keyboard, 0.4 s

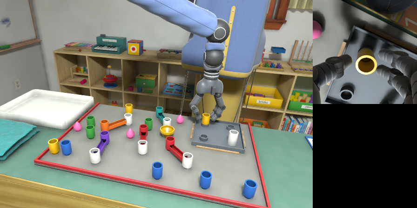R 230 480 864, 1 100 1, 99 -1 13, 43, tips 0 -33 176, 15 32 178, -15 31 178. Base. Camera 548, 1 44 90, 100 -3 0

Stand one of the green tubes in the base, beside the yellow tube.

> a20 r51 s3 z4
